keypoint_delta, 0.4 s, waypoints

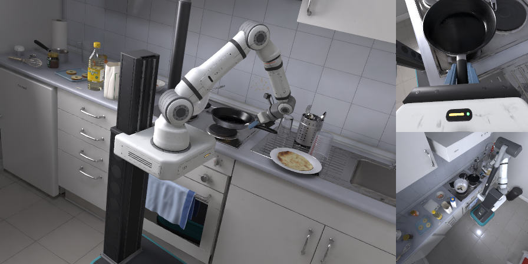R 377 669 1599, -43 76 49, 76 1 65, 24. Base. Camera 771, 7 42 90, 99 -16 0

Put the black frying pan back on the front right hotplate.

R506515534495498490455497467 B500500500
